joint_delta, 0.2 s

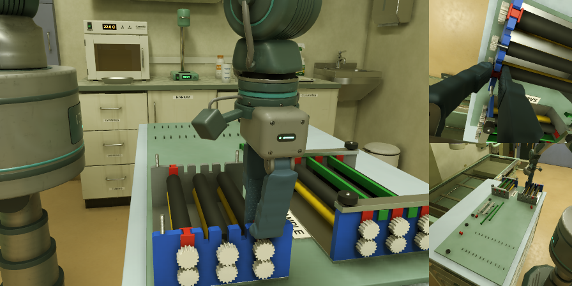R joints 54 65 65 2 52 -52, 442 -564 90, 1 3 -100, 6 100 3, 16. Torso joints 283. Base. Camera 296 -905 296, 24 93 -28, 97 -25 1

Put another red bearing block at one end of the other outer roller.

R499499501500501501510 B500500500
